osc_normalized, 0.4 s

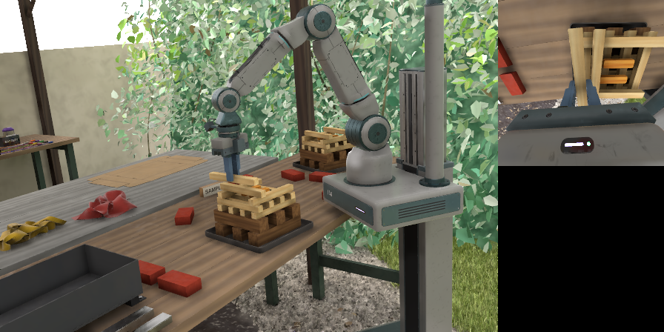R 517 10 208, 0 0 -100, -85 -53 0, 19. Base. Camera 878 1402 585, -28 -93 -24, -95 30 -9

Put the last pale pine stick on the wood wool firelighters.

[-0.493, -0.258, 0.032, 0.004, -0.001, -0.094, 0.78, 0.000, 0.000, 0.000]
